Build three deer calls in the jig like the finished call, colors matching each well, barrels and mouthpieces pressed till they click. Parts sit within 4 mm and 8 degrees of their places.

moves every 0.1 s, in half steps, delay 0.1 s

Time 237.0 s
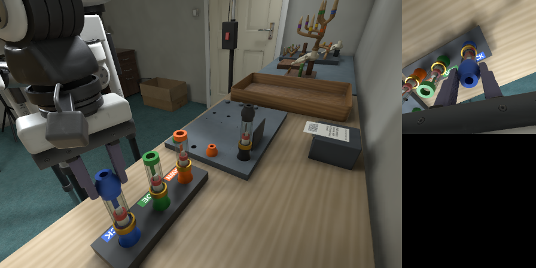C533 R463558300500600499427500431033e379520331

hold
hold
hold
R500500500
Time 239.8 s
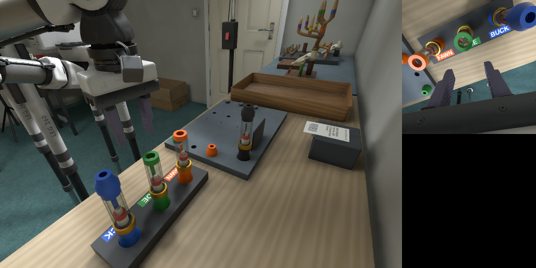C533 R467553329499600500434500425048e379516332

R516542604501492499500e513504496
R517542603500490500500e523500495
R519544604500490500500e534500493
R517546603503490500500e541502492
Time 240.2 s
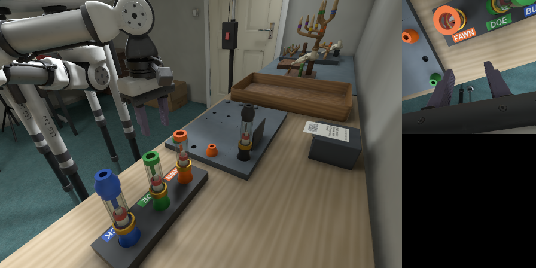C533 R470563352500600499439499421048e382516332

R516548601503490500500
R518550600501492499500
R518556594500492500500
R514558584500492500500
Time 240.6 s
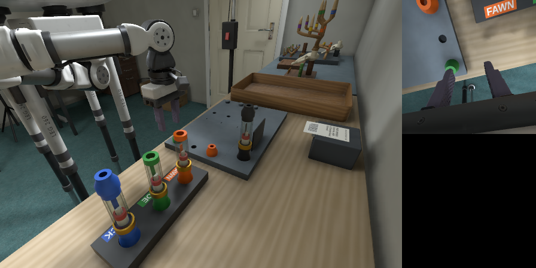C533 R474573374500600500444500417048e392517330

R508556557
R504548531501498499500
R502528511
R500510503
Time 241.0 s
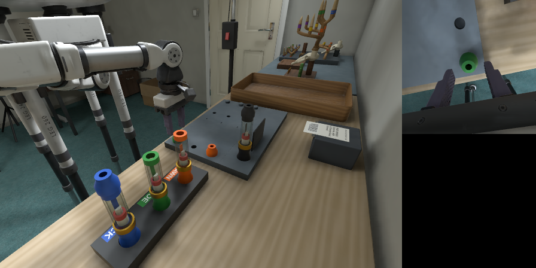C533 R475584385500600500447500415048e403519329

hold
hold
R501520499
R501538499
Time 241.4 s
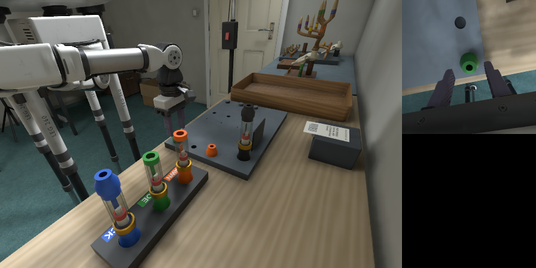C533 R475585385500600500447500415048e403520329

R499542499
R499534499
R500520500
hold
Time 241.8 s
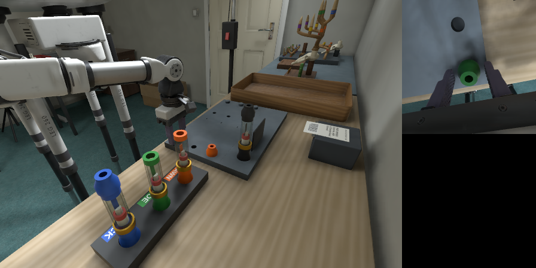C533 R475593384500600500447500415048e404524328

hold
R500500500500500500473
hold
R500502500
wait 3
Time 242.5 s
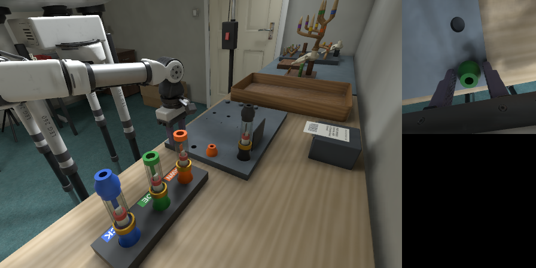C533 R475594384500600500447500415037e404524328

hold
hold
R500474500
R500446494
R500430473
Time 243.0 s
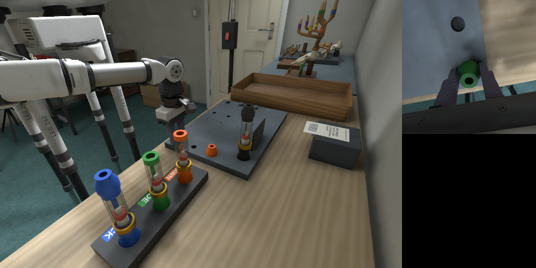C533 R475592384500600500447500415033e404523328

R498426448
R498430429
R497438419
R496444415
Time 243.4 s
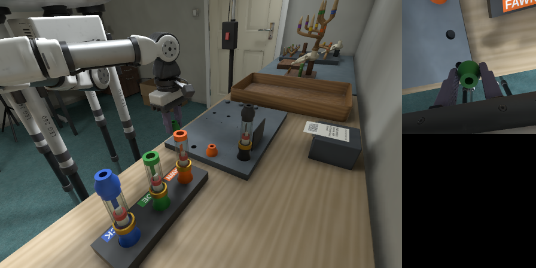C533 R475577375500600501447501415033e396519329

R497448413
R497452411
R496454409
R498454408
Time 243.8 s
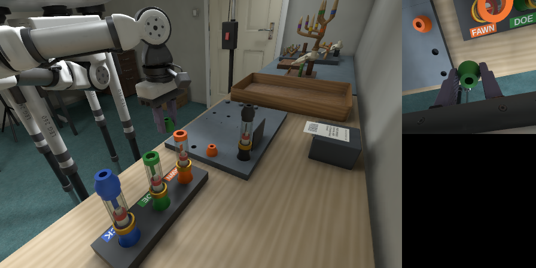C533 R475565356500600501447501415033e388518330

R499454409500500500500
R499456409e498488504
R498462408e501486504
R496474415
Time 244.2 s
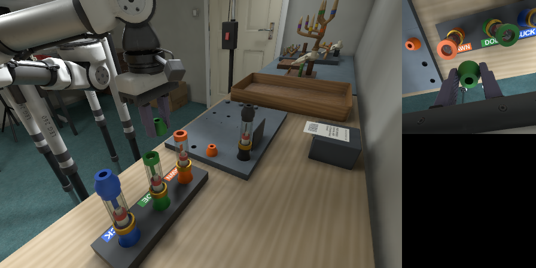C533 R475555336500600501447501415033e386516331

R498488426
R500508452
R501524475
R499520490
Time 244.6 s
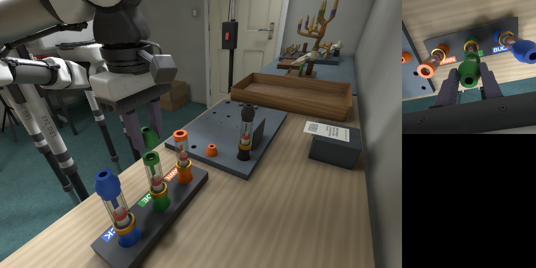C533 R474552321500600501447501415033e387516331

R500508497
hold
hold
hold
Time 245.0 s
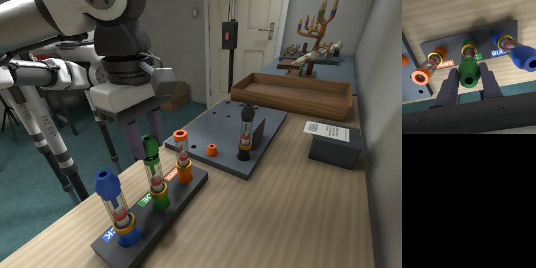C533 R474555319500600501447501415033e386518330

R499504501
R499506501
R499510501
R500510500
R500512500
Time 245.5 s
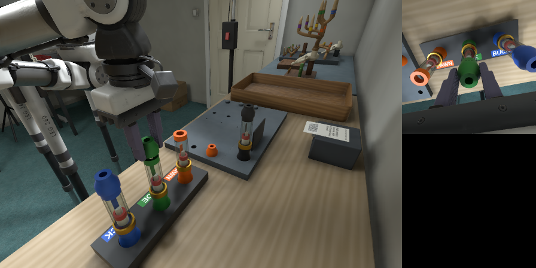C533 R474556320500600501447501415033e386518330

R500516500
R500518500
R501522499
R501526499
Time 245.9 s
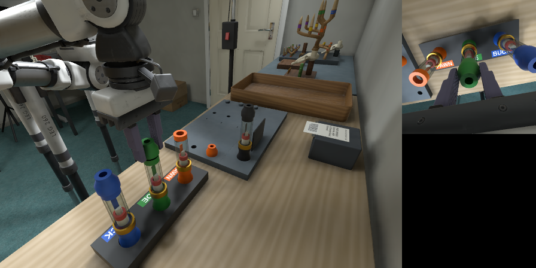C533 R474557320500600500447500415033e386519330

R500528500
R500528500
R500532500
R501536499
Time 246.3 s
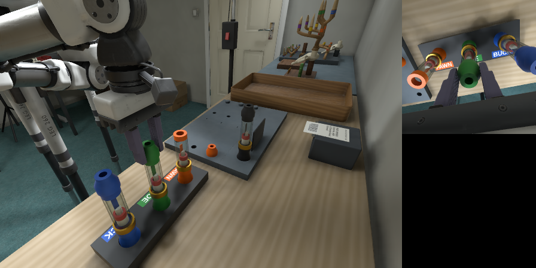C533 R474558320501600500447500415033e385519330

R501540499
R503504497501500501500
hold
hold
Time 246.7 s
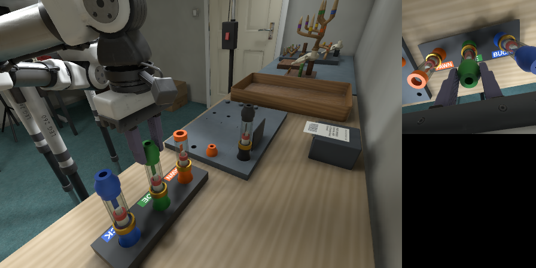C533 R474558320500600500447500415033e386519330

hold
hold
hold
R500500500
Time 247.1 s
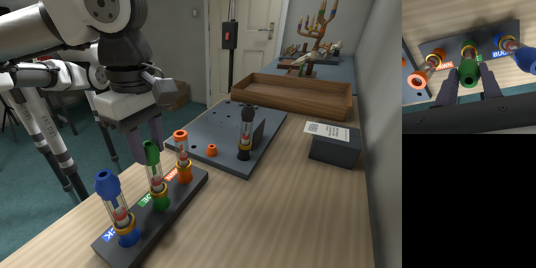C533 R474558320500600500447500415033e386519330

hold
hold
hold
R500500500500500500515
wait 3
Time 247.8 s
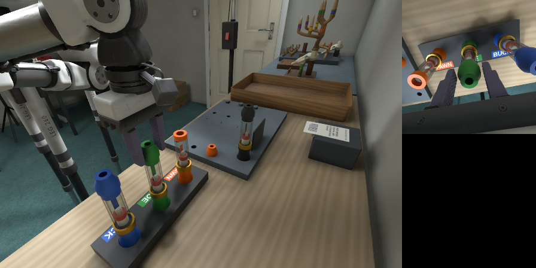C533 R474558320500600500447500415048e386519330

hold
hold
hold
hold
R500476500
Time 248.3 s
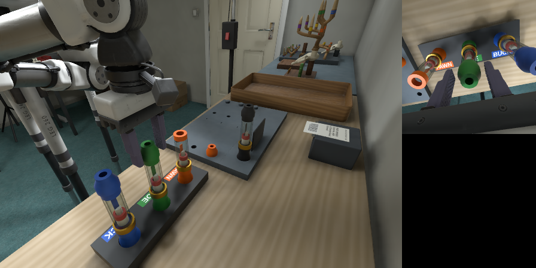C533 R474558320500600500447500415048e386519330

R501454501501498501500
R508448512
R517458528500500500500
R533480548
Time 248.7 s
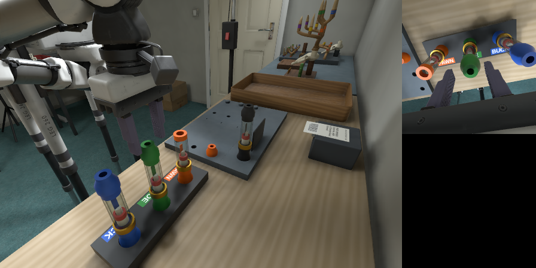C533 R475551321500600501448501415048e388516331

R546500569
R553518579
R555528582
R557532584
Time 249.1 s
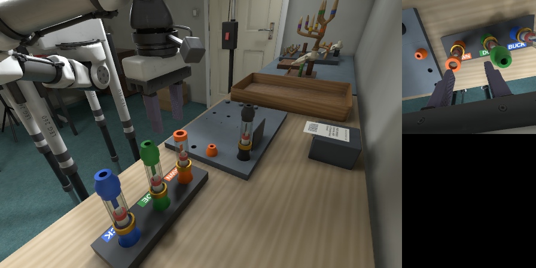C533 R483550334500600500447500415048e395513331

R555536582
R553542579e556502503
R550550576
R543564566
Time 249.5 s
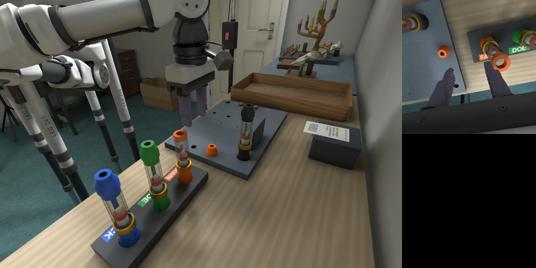C533 R495557352499600500448500415048e408514331

R537576556
R526584538
R517586525
R508574512
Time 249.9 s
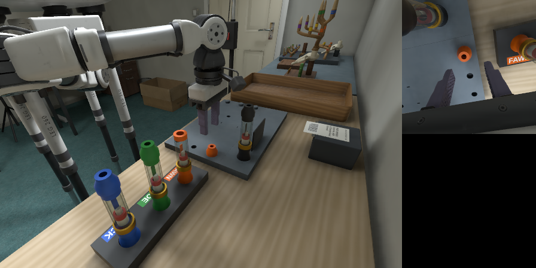C533 R503573364499600500448500415048e418519331

R503554506
R501528501499500499500
hold
hold
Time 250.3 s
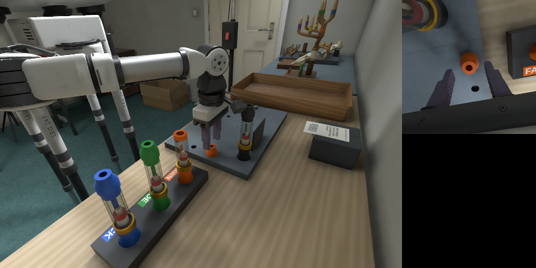C533 R504585366500600500448500415048e420525330

hold
R499500499
hold
R499500499
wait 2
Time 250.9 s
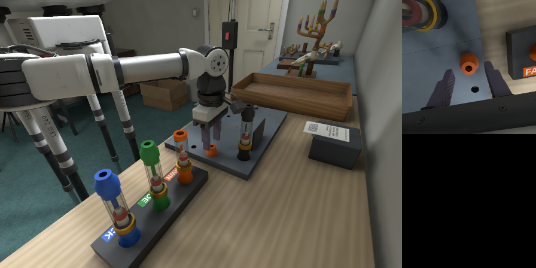C533 R504585366500600500448500415048e420525330

hold
R500518500
R500536500
R500542500
R501534501
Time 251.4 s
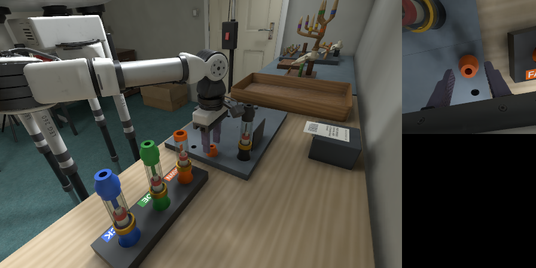C533 R504589366500600500448500415048e420526330

R500520500
hold
hold
R500498500500500500473
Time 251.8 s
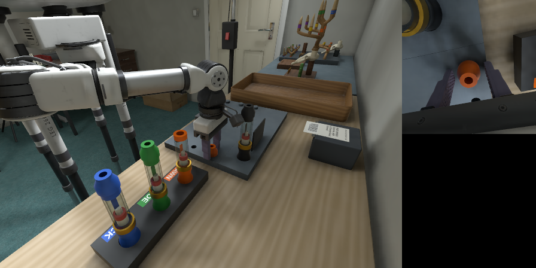C533 R504594366500600500448500415048e420529329

R500500500
hold
hold
hold
hold
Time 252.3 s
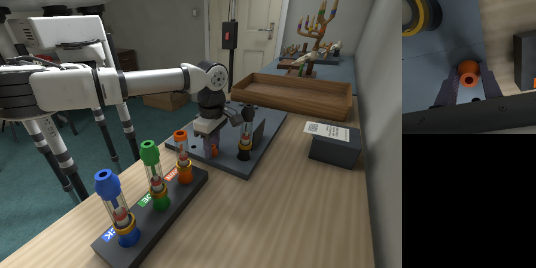C533 R504594366500600500448500415033e420529329

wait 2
R500474500
R500444497
R499418484
R497408470
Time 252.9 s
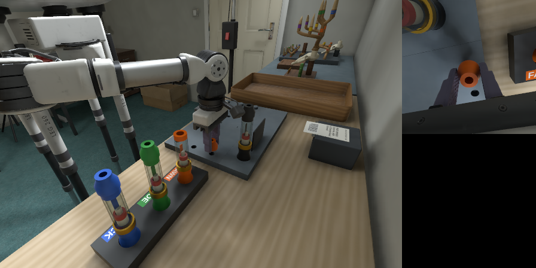C533 R504586365500600500448500415033e420526330

R492408456
R486412445
R475420439
R466424436501500501500
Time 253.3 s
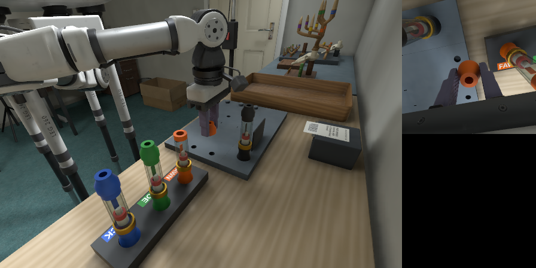C533 R502566355500600500448500415033e415518331

R456430440
R449436446
R447458456
R452482468
